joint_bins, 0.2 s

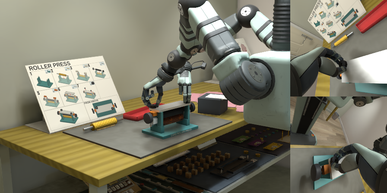R joints 131 13 26 88 -14 -63 -103, 465 -69 128, 1 1 -100, -59 81 0, 17, tips 13 25 104, 21 55 105, 5 54 105, -9 36 47. L joints 142 -4 39 107 50 -8 32, 518 77 128, -1 0 -100, -92 -40 1, 16, tips 12 -24 104, 20 -54 105, 4 -53 105, -8 -36 47. Torso joints 669. Base. Camera -460 1219 493, 65 -73 -22, -75 -66 -2

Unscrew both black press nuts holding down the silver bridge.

122 118 126 113 119 105 111 7 128 126 130 128 129 128 128 129 128 128 128 128 123 117 132 115 147 112 153 6 128 129 129 128 128 128 128 128 128 128 128 128 128 128 128 128
